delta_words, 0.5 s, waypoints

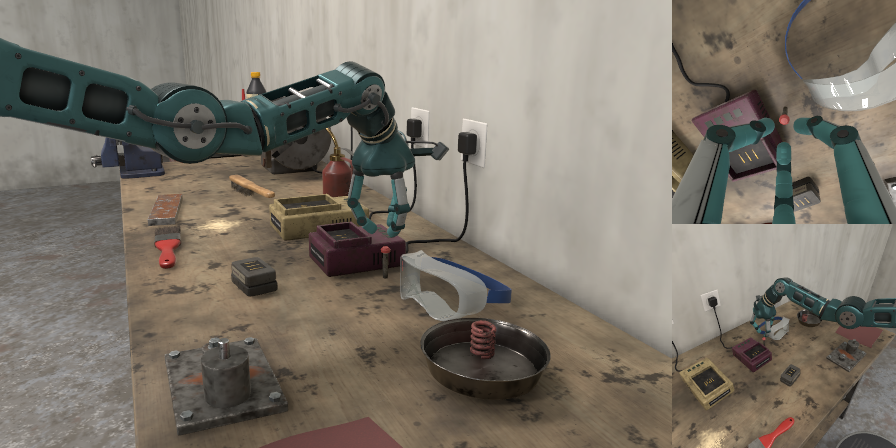R 79 296 940, 5 100 4, -55 6 -83, 27, tips 0 -22 153, 19 11 153, -19 11 153. Camera 393, 0 30 95, 100 1 0

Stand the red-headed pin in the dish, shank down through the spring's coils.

R down 41 away 1 tipaway 0 open 1t500500500i500500500m500500500
